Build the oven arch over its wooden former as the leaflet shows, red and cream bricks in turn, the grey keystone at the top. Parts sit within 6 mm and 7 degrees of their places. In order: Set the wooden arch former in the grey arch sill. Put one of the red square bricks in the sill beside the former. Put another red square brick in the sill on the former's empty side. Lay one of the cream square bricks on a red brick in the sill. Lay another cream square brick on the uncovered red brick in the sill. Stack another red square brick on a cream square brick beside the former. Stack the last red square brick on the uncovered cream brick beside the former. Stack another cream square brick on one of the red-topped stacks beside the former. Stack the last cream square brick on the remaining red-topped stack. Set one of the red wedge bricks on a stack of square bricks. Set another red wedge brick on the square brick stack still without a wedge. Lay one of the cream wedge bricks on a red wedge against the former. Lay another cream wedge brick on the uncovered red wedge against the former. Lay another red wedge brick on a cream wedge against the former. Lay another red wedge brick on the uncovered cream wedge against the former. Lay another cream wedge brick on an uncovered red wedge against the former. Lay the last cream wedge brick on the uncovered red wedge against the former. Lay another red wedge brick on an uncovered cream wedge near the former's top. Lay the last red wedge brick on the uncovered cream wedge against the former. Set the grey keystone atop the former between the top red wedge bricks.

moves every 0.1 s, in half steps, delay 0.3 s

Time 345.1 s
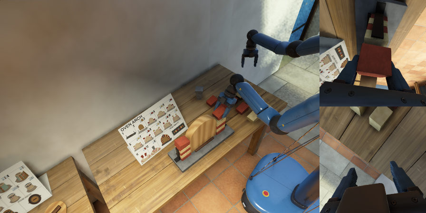C548 R630755554497597475401500514078e669687499 L552747442459587472556500417059e612712388

L496508496
L493516493
L495520492
L496518496
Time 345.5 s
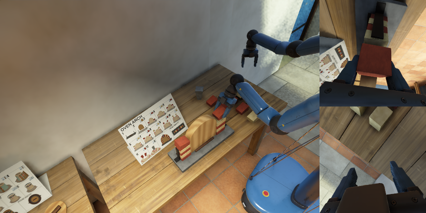C548 R630755554497597475401501514078e669687499 L552748442459587472556500417059e612713388

L498514498502500498500
L498510500
L500506500500500500500
L500504498500500500519
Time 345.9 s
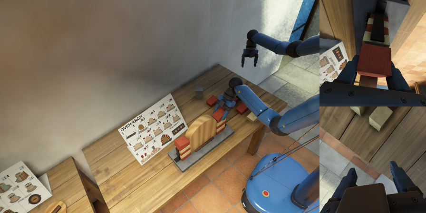C548 R630755554497597475401500514078e669687499 L551753440460587472556500417059e612713387

L502502498500500500500
hold
hold
L500502500
